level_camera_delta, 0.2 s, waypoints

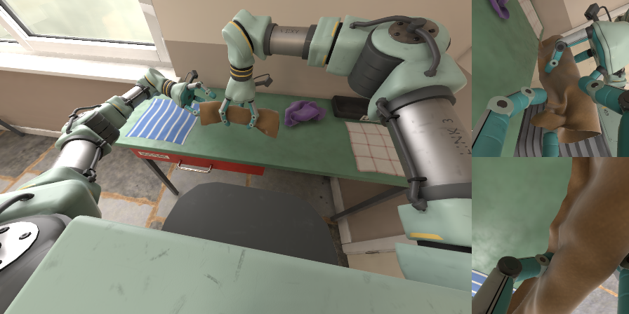R 14 382 422, -1 100 0, -16 0 -99, 48, tips 0 0 142, 36 32 146, -36 30 146. L -87 367 460, 90 15 -40, 18 -98 4, 33, tips 0 45 147, 12 -7 147, -12 -7 147. Base. Head 10 56. Camera 1247, 0 83 56, 100 0 0

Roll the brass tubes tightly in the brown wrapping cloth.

R500499500500500500503t500517488i500488500m500490500 L498499499500500500501t500499500i500500500m500500500 B500500500
